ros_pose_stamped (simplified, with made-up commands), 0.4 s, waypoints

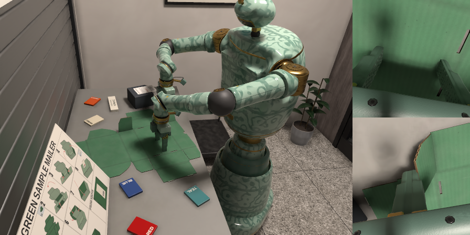R 411 -189 71, -1 -1 -100, -1 100 -1, 0. L 516 16 15, 0 0 -100, 0 100 0, 75. Base. Camera 888 953 790, -36 -76 -53, -92 40 5
right_pose: {position: {x: 0.4115, y: -0.1894, z: 0.0709}, orientation: {x: 0.005, y: -1.000, z: 0.003, w: 0.005}}
right_gripper: {position: 0.0000}
left_pose: {position: {x: 0.5155, y: 0.0164, z: 0.0148}, orientation: {x: 0.000, y: -1.000, z: 0.000, w: 0.001}}
left_gripper: {position: 0.0750}
base: {forward: 0.0000, left: 0.0000, turn_left: 0.000}

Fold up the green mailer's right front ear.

right_pose: {position: {x: 0.4114, y: -0.1308, z: 0.0580}, orientation: {x: 0.005, y: -0.998, z: -0.064, w: 0.005}}
left_pose: {position: {x: 0.5157, y: 0.0172, z: 0.0043}, orientation: {x: 0.001, y: -1.000, z: 0.002, w: 0.004}}
